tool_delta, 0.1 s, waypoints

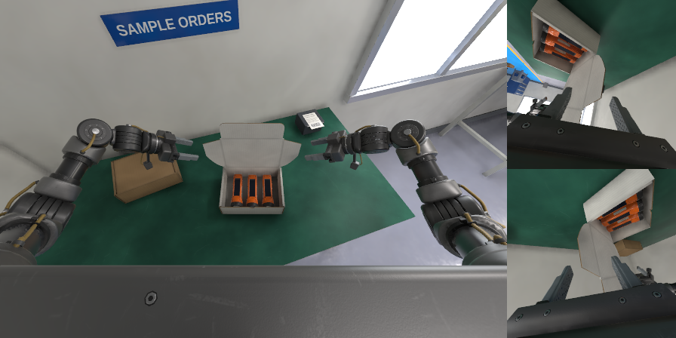R 220 583 459, -71 63 32, -43 -3 -90, 71. L -233 582 458, 71 63 31, -43 4 90, 70. Base. Head 0 57. Camera 840, 0 84 54, 100 0 0

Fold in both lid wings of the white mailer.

R500500537 L500500537 B500500500 E500500
